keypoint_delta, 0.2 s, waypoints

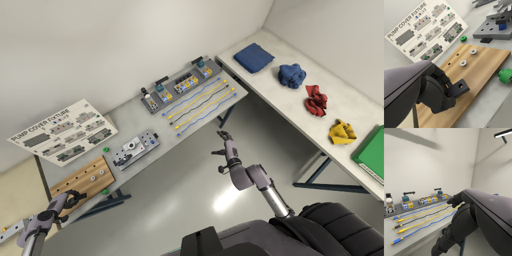R 133 675 176, -48 75 45, 32 -33 89, 96, tips 15 -12 123, 26 105 124, 5 106 125, -16 106 122, -40 102 103. L -677 847 -111, 0 100 0, 35 0 -94, 22, tips 14 -27 124, 22 -64 125, 5 -64 125, -12 -41 58, -27 -38 53. Base. Camera 1765, 0 93 36, 100 0 0

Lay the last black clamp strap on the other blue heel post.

R500500500500500501500500501 L517471523495500514505500486t504476492i499512496m500511495r500500500l500500499 B500500500
